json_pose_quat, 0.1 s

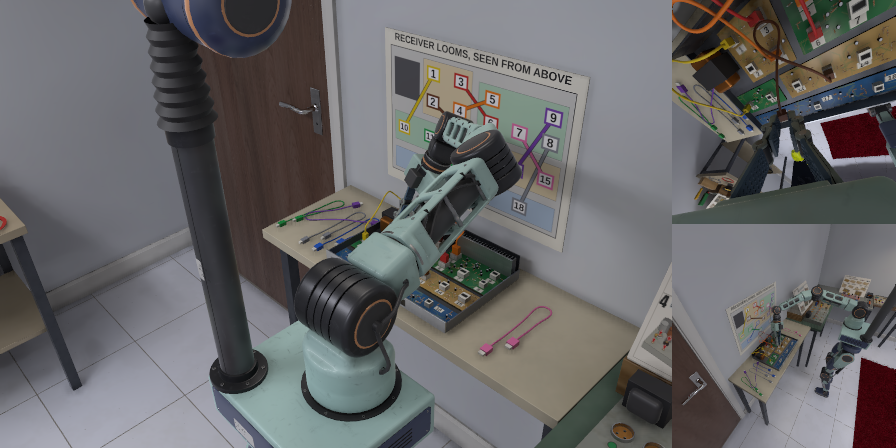R 536 389 133, -26 33 -91, -26 -93 -26, 15. Base. Camera -393 -520 991, 52 65 -55, 75 -66 -6
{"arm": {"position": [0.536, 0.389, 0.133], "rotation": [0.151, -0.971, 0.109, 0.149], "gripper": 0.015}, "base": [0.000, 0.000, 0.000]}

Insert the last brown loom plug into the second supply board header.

{"arm": {"position": [0.544, 0.396, 0.135], "rotation": [0.134, -0.984, 0.094, 0.071], "gripper": 0.000}}
